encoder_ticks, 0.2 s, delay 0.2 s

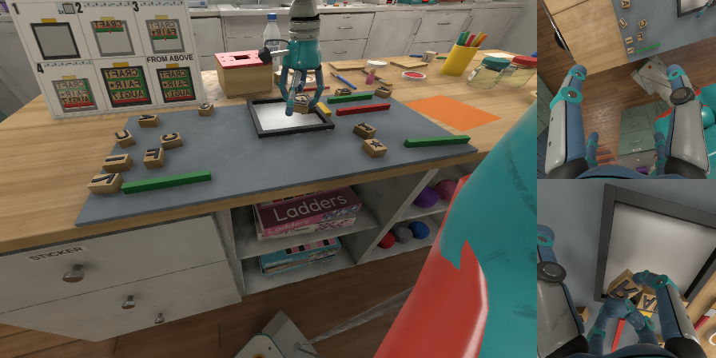R joints 78 75 -103 95 -83 59 -87, 441 -428 69, -4 -1 -100, 49 -87 -1, 68, tips 0 -98 105, 20 0 124, 0 -17 79, -29 0 126. L joints 131 24 -88 34 -55 115 -47, 488 63 540, -1 0 -100, 0 -100 0, 126, tips 0 73 123, 73 0 123, 0 -73 123, -73 0 123. Torso joints 440. Base. Head -42 45. Camera 137 -55 275, 53 -47 -71, -67 -74 0
2935,2906,881,3126,1105,2722,1053,68,0,-98,105,20,0,124,0,-17,79,-29,0,126,3534,2318,1047,2438,1422,3351,1512,126,0,73,123,73,0,123,0,-73,123,-73,0,123,440,0,0,2048,1571,2559

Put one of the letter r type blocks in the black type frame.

2921,2941,872,3095,1107,2713,652,68,0,-98,105,5,0,117,0,-17,79,-14,0,122,3533,2320,1047,2442,1422,3349,1513,126,0,73,123,73,0,123,0,-73,123,-73,0,123,441,0,0,2048,1571,2559
